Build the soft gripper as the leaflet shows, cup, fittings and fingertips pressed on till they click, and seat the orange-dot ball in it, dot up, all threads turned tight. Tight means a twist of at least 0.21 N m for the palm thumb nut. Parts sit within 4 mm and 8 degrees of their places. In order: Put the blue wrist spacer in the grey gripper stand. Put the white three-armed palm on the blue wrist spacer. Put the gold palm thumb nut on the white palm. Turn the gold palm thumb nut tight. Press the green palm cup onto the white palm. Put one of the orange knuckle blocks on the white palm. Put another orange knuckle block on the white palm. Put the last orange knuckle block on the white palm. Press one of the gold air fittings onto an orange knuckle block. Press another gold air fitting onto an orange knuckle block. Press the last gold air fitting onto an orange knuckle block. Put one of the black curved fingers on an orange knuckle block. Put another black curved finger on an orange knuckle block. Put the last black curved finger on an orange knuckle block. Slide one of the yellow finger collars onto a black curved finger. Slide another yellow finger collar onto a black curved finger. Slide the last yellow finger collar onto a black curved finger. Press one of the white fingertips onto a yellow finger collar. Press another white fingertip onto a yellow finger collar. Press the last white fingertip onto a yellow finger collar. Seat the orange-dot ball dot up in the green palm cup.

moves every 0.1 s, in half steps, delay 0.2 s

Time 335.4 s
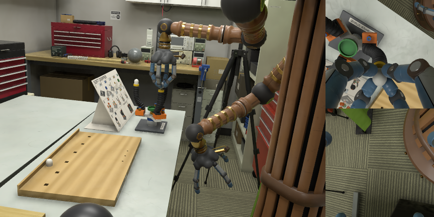C516 R573670568542585530434552446195t500390679i609500679m500609679r391500679e627570593 L504573617500600500594500465017t500518678i518500678m500481678r481500678e602504580

hold
hold
hold
L501504498
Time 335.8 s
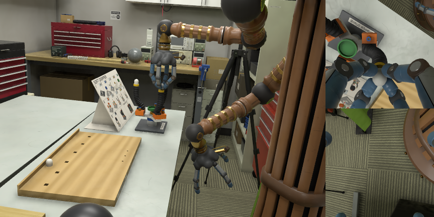C516 R573670568542585530434552446195t500390679i609500679m500609679r391500679e627570593 L504574617500600500594500465017t500518678i518500678m500481678r481500678e602505580

L501508498
L499510498
L499512498
L499514498
L499516498
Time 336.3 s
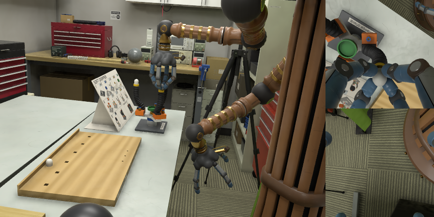C516 R573670568542585530434552446195t500390679i609500679m500609679r391500679e627570593 L504575617500600500594500465017t500518677i518500677m500481678r481500678e602505580

L499516498
L500514500
L501516498
L499518498
